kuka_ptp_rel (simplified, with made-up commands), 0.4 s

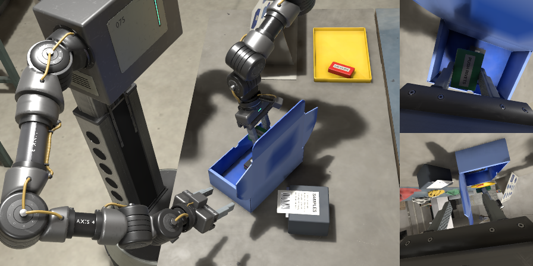R joints 65 61 -97 106 -17 21 53, 482 -203 179, 16 87 -47, -98 18 0, 65. L joints 89 8 -114 114 -71 -26 8, 456 75 134, 27 -3 -96, -11 -99 0, 49. Torso joints 834. Base. Camera 933 -772 1259, -43 51 -75, 83 55 -11

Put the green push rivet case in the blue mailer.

R: PTP_REL {A1 0.03, A2 -0.06, A3 0.01, A4 0.06, A5 -0.04, A6 -0.13, A7 0.05}
L: PTP_REL {A1 -4.57, A2 -10.73, A3 0.23, A4 -13.33, A5 1.53, A6 0.89, A7 -5.52}
L: GRIP(46.6)
